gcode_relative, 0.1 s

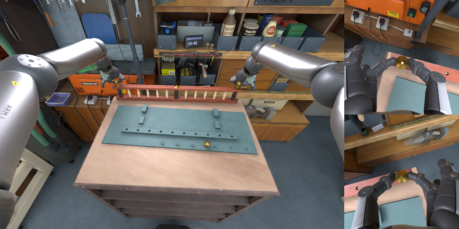R 849 -342 144, 53 -12 -84, -19 -98 2, 20, tips 0 -20 145, 23 77 146, 0 18 146, -23 78 145. L 844 368 137, 50 11 -86, 20 -98 -1, 20, tips 0 20 144, 23 -79 145, 0 -17 146, -23 -77 145. Base. Head 3 48. Camera 137 4 651, 67 3 -74, 5 -100 0

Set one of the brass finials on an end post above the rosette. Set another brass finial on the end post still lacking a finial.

T1 G91 G1 X0.4 Y0.5 Z0.5 A0.0 B0.0 C0.0 S5.3
T2 G91 G1 X0.1 Y0.3 Z-0.2 A0.0 B0.0 C0.0 S5.1
